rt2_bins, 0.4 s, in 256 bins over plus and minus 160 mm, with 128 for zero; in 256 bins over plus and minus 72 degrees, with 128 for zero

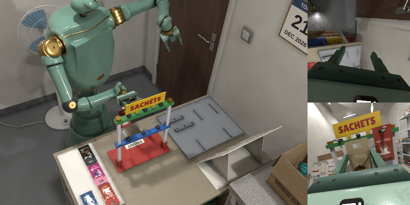R 514 -87 320, 89 -31 32, -33 -95 -1, 66. L 380 416 386, 21 37 -90, 45 78 43, 77. Base. Camera 1314 -998 1543, -43 57 -70, 76 65 7

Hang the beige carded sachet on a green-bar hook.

0 135 122 151 128 126 126 108 128 128 128 128 128 128 77 128 128 128
